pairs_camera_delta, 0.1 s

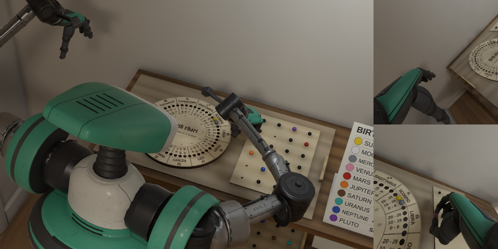R 168 26 1888, -6 69 72, 70 -48 53, 2, tips 17 34 106, 19 58 108, 7 44 67, -10 41 60, -21 41 54. L -320 -232 1768, -6 69 72, -53 59 -61, 96, tips 15 12 123, 21 -106 124, 4 -106 125, -13 -107 122, -28 -104 102. Base. Camera 1414, 5 -69 -72

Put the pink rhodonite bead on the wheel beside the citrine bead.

R: position x=-42 y=-33 z=+28 rotation rx=+0.2 ry=-0.2 rz=-0.4 grip=-2 thumb thumb_x=+0 thumb_y=+1 thumb_z=-1 index index_x=+0 index_y=-2 index_z=-1 middle middle_x=+0 middle_y=+0 middle_z=+0 ring ring_x=+0 ring_y=+0 ring_z=+0 little little_x=+1 little_y=+0 little_z=+1 | L: position x=+0 y=+0 z=+0 rotation rx=+0.0 ry=+0.1 rz=+0.0 | base forward=+0 left=+0 turn_left=+0.0
